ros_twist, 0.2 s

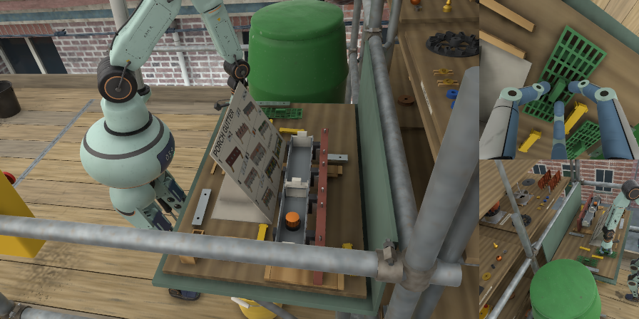R 336 185 47, 0 -1 -100, 5 100 -1, 34, tips 0 -25 147, 22 13 146, -21 12 147. Base. Camera 622 -947 879, -21 73 -65, 98 18 -11

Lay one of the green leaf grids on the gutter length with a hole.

twist: {linear: {x: 0.000, y: 0.000, z: 0.000}, angular: {x: 0.00, y: 0.00, z: 0.00}}
gripper: {position: 0.025}
thumb: {thumb_x: 0.000, thumb_y: 0.024, thumb_z: 0.007}
index: {index_x: -0.023, index_y: -0.011, index_z: 0.003}
middle: {middle_x: 0.021, middle_y: -0.011, middle_z: 0.005}
cmd_vel: {linear: {x: 0.000, y: 0.000}, angular: {z: 0.00}}
